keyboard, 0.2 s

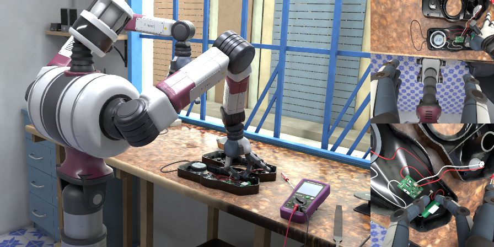R 213 568 1587, 18 98 10, 96 -20 19, 9, tips 0 -14 145, 23 101 131, 0 12 147, -23 98 133. L -5 302 1660, 0 100 0, 71 0 -70, 126, tips 0 76 145, 23 -74 147, 0 -74 147, -23 -74 147. Camera 1591, 1 23 97, 100 -2 0

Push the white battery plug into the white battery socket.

R> f1 w2 k1 e7 j1
